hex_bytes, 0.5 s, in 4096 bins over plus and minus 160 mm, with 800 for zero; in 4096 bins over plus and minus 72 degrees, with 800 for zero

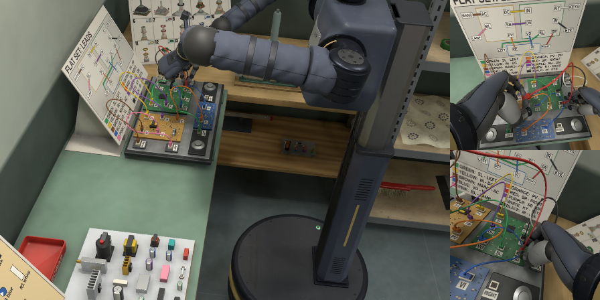R -68 1048 1597, -6 94 -33, -99 -1 14, 0, tips 15 36 124, 16 54 126, 6 45 63, -10 43 56, -22 42 51. L -95 929 1444, 19 84 51, 95 -29 13, 2, tips 18 -34 106, 19 -57 107, 7 -45 63, -11 -43 56, -22 -42 51. Base. Camera 1899, 5 65 76, 100 -7 0

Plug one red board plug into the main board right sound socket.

7EF807860800800800FE9800800800800800800800800800800800800800800800800800800800800800FF6800800800800800800800800800800800800800800800800800800
